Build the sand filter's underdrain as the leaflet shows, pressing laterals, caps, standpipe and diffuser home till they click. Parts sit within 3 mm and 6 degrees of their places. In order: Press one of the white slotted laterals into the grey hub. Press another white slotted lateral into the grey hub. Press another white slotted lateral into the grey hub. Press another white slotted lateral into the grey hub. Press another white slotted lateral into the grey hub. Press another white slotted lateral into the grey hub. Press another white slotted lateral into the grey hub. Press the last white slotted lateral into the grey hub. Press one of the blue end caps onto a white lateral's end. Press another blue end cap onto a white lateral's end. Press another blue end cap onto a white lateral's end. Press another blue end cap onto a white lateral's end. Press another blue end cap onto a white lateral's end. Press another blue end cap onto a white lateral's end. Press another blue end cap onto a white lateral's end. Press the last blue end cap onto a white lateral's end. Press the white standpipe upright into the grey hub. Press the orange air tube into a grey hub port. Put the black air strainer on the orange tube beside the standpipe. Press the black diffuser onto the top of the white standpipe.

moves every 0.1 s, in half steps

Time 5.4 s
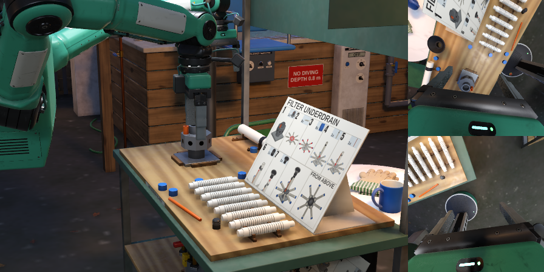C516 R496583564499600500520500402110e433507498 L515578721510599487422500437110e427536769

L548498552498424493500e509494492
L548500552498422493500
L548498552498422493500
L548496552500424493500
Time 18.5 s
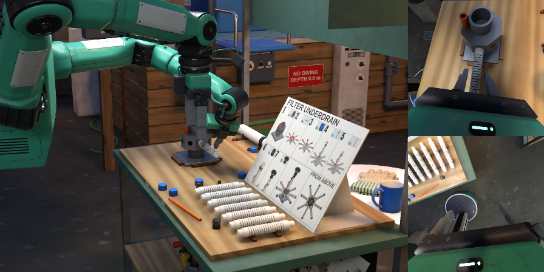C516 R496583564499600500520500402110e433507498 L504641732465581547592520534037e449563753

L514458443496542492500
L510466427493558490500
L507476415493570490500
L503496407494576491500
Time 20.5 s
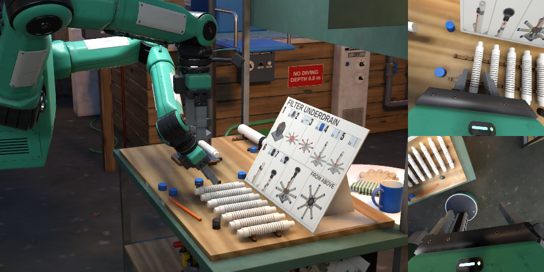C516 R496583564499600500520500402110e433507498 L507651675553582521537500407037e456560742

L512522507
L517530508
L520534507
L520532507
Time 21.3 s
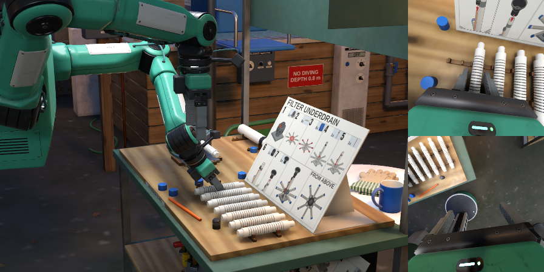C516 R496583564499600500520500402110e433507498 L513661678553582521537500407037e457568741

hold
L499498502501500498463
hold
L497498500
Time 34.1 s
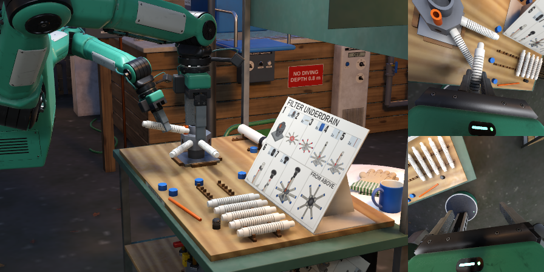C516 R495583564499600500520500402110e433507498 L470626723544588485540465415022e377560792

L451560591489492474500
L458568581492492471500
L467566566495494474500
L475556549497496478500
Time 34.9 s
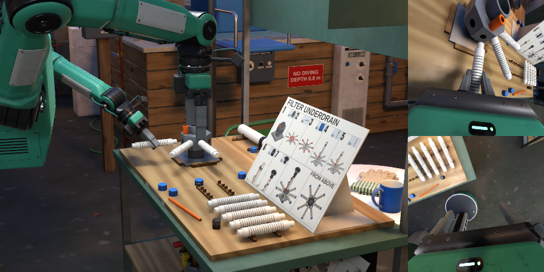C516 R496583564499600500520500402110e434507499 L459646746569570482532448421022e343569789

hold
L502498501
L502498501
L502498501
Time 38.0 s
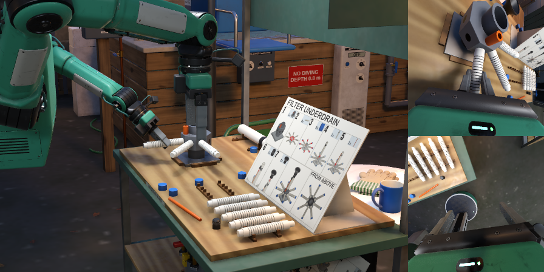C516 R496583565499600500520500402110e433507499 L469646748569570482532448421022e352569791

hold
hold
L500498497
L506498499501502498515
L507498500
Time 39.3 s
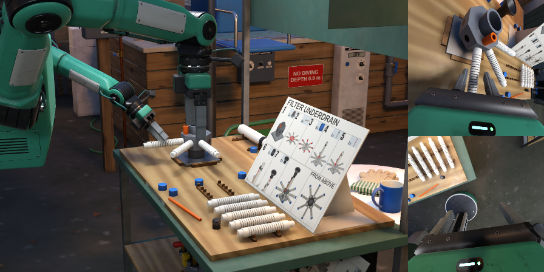C516 R496583564499600500520500402110e433507499 L465640749568571481531449420037e346569789

L500446460503508512500
L517440438505514519500
L528436421509514522500
L540448405511514521500
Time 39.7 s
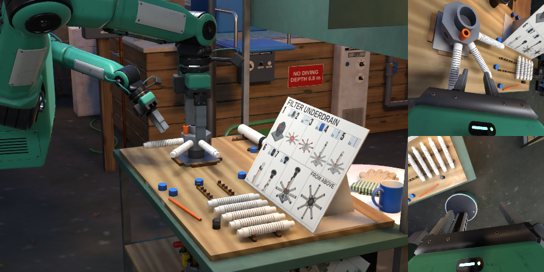C516 R496583565499600500520500402110e434507499 L468628737557579479530456415037e356567791

L549466396515512517500e656462506
L554486393517508511500
L557498392521504506500
L557514392519502502500
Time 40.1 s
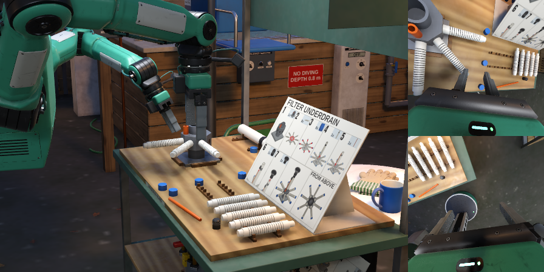C516 R496583564499600500520500402110e433507499 L479624714548587486528470409037e392559789

L559522396517502501500e672482440
L559528399517500498500e664490424
L558532398518498496500e655504409
L558538398516498495500e641512401
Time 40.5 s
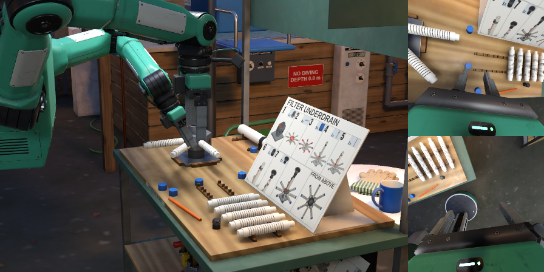C516 R496583564499600500520500402110e433507499 L491630695548588496528481406037e427557774

L556538400516496495500e628518391
L554540400516494495500e615526386
Re506504502 L552546402514494495500e599532380
L550544408512494494500e582534379
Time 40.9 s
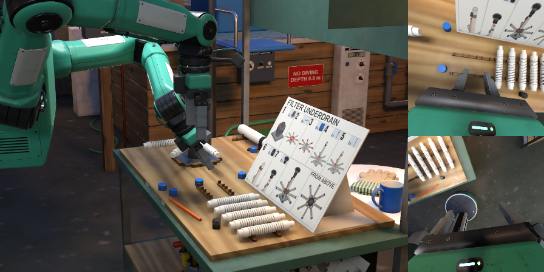C516 R496583564499600500520500402110e433507498 L503639673550586509531491405037e452562748

L546544417512494494500e566534387
L538534431512494494500
L527528448508496496500
L518520466505496496500
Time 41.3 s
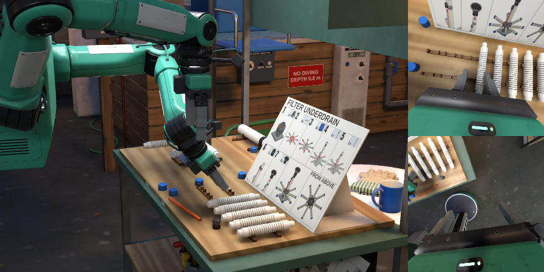C516 R496583564499600500520500402110e433507498 L514648654553583520536499407037e463568727

L510510480
L503502492
hold
hold
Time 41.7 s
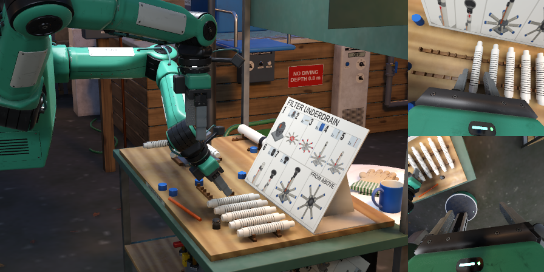C516 R496583564499600500520500402110e433507498 L515650651553582521537500407037e465570723

hold
hold
L498500503
L496500505
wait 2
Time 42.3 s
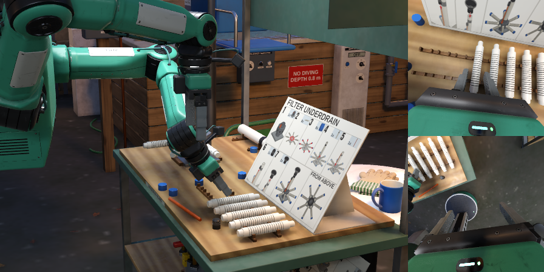C516 R496583564499600500520500402110e433507498 L515650652553582521537500407037e465570724

L499498502
hold
L502504501
L506510505
L512520507
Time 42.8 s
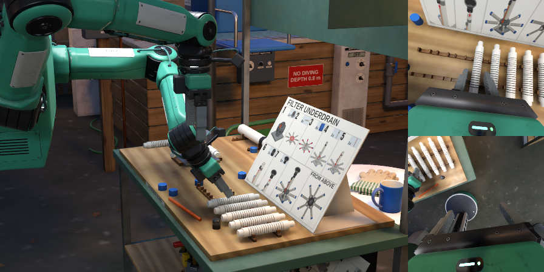C516 R496583564499600500520500402110e433507498 L517652652553582521537500407037e465571723

L518528509
L520532510
L520530510
L514524508
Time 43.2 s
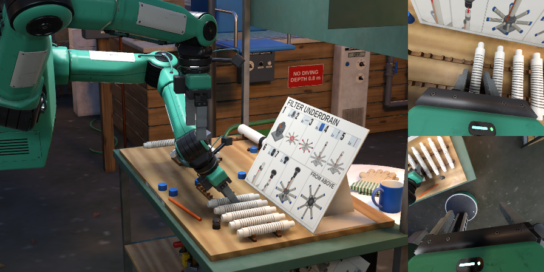C516 R496583564499600500520500402110e433507498 L521659654553582521537500407037e465576723

L508514506
hold
L499500502
L499498502500500500463
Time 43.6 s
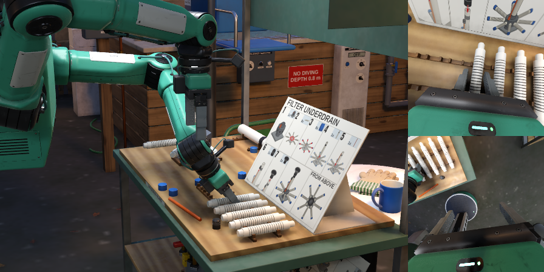C516 R496583564499600500520500402110e433507498 L522660654553582521537500407037e465577722

hold
hold
hold
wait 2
L497488500
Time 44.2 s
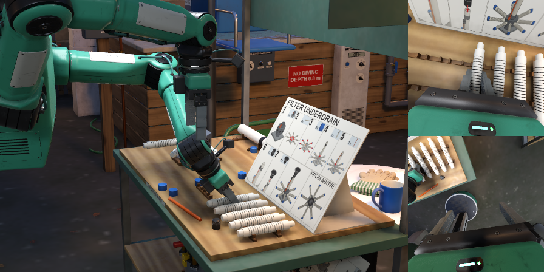C516 R496583564499600500520500402110e433507498 L522660654553582521537500407022e465577722

L496476502e502480501
L496456505
L494440511497502500500
L482438527495506504500
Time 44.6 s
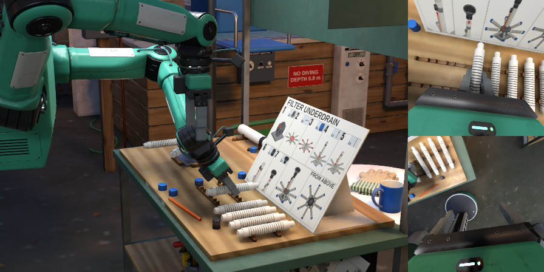C516 R496583564499600500520501402110e433507498 L522650656553582519536499407022e464571725

L468440549492512504500
L455440569485518506500e448456608
L447440583483522509500e428454624
L442440589483522509500e413460624
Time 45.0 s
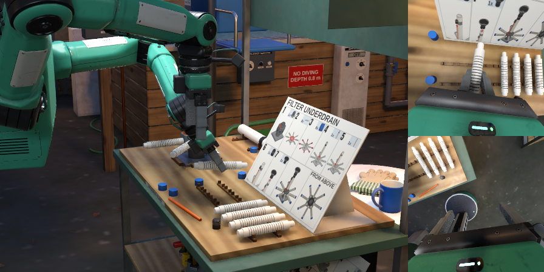C516 R496583564499600500520500402110e433507498 L512638671550586504523491403022e453561747

L438442591483522509500e398468621
L434446593484522511500e387474615
L430454595487520510500e380480602
L425464599490518507500e368488593
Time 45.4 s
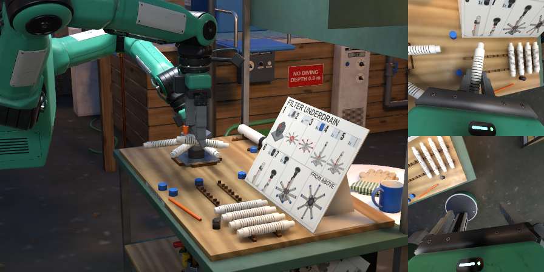C516 R496583564499600500520500402110e433507498 L498627691544589487508482402022e430555772

L420472598491518506500e361500583
L419474597495518504500e358506570
L416482597498516503500e356514556
L416490597499514502500e349522546
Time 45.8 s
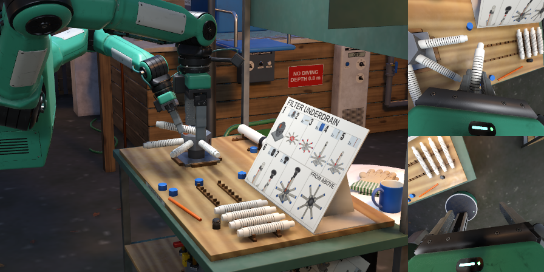C516 R496583564499600500520500402110e433507498 L481622712541589479496478402022e398556788

L414496596499514502500e347528532
L413502597500514500500e345534518
L416506600502514497500
L424514603505516496500
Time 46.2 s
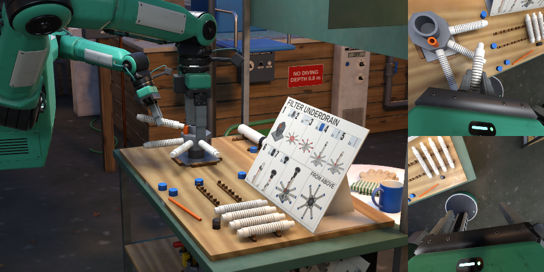C516 R496583564499600500520500402110e433507498 L465623730540588475487479403022e364564792

L434524606506516495500
L449536610507516490500
L465546609510518487500
L486558605512518484500
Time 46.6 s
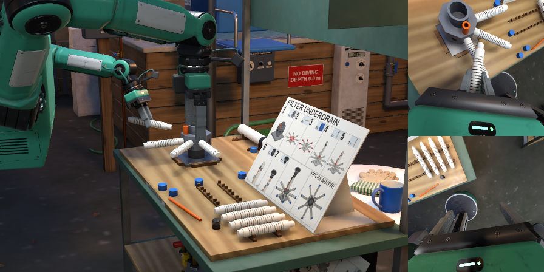C516 R495583564499600500520500402110e434507498 L454632757544586475472487405022e340570788

L504564596513516483500e485508493
L516560575512514484500
L522548554510510487500
L516534535507506490500
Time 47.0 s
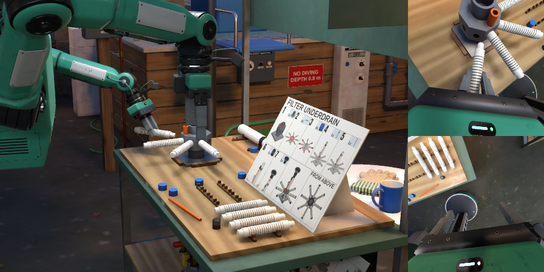C516 R496583565499600500520500402110e434507499 L458644772551583477462497407022e340571788

L513518520503504492500
L506508509
L503502502501500498500
L503500500
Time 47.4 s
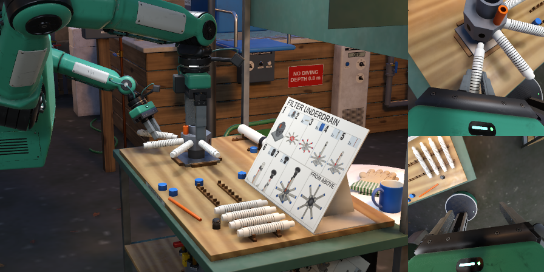C516 R495583565499600500520500402110e434507499 L459646774553582477461499408022e342570788

L502500497501500498500
L502498497
hold
hold
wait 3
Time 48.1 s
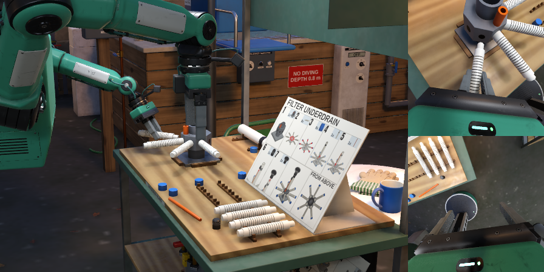C516 R496583565499600500520500402110e434507499 L460646774553582478461500408022e343570788

L501496496
hold
hold
hold
L502498497
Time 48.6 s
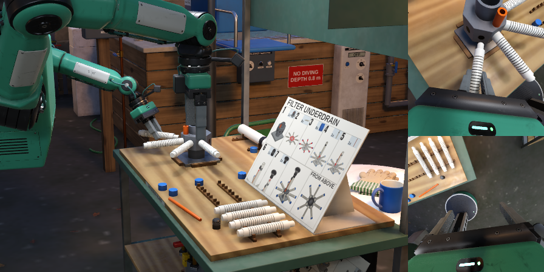C516 R496583565499600500520500402110e434507499 L460646774553582478461500408022e343570789

L508498493
L510498493
L512498494
L512496494
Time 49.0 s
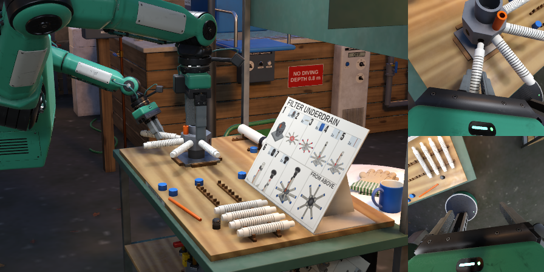C516 R496583565499600500520500402110e434507499 L462646773553582478461500408022e346570789

L513496493
L512498491
L512498491
L517496491
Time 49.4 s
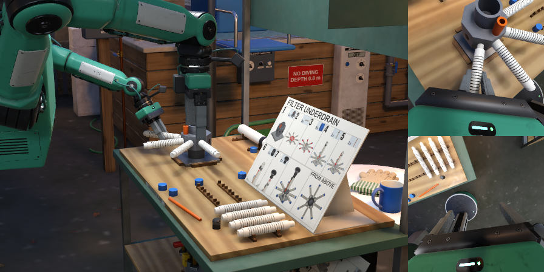C516 R496583565499600500520500402110e434507499 L466646771553582478462500408022e349569790

L523496487
L525500487
L523504487
L523504487
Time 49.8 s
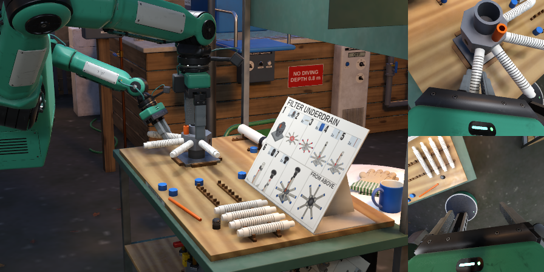C516 R495583565499600500520500402110e434507499 L469646770553582478461500408023e354568791

hold
L509500492
L498496496
L492494497
